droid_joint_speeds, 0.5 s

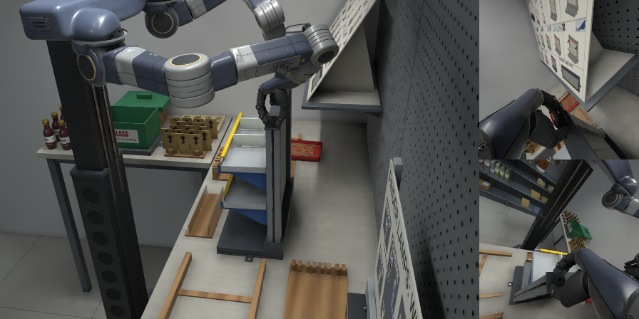R joints 27 94 -85 57 125 -112 -111, 485 -155 408, -1 0 -100, -86 51 1, 21, tips 17 30 124, 24 65 125, 7 67 125, -9 41 63, -21 39 56. L joints 22 109 -100 90 87 -111 142, 484 166 410, 0 0 -100, -18 -98 0, 21, tips 15 -28 124, 24 -64 125, 6 -66 125, -10 -40 64, -21 -39 58. Torso joints 829. Base. Camera 618 -1228 912, -18 85 -50, 98 18 -4

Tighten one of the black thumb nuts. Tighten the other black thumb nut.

[0.52, -0.05, 0.05, 0.56, 0.06, 0.81, 1.15, 0.93, -0.003, -0.020, 0.007, 0.002, 0.009, 0.003, -0.001, 0.007, 0.005, 0.000, 0.002, -0.008, -0.001, 0.000, -0.005, 0.47, -0.14, 0.28, 0.60, -0.61, 0.45, -1.09, 0.93, -0.005, 0.023, 0.009, 0.002, -0.009, 0.004, -0.001, -0.008, 0.005, 0.000, 0.000, -0.009, -0.001, -0.002, -0.007, 0.007, 0.000, 0.000, 0.000]
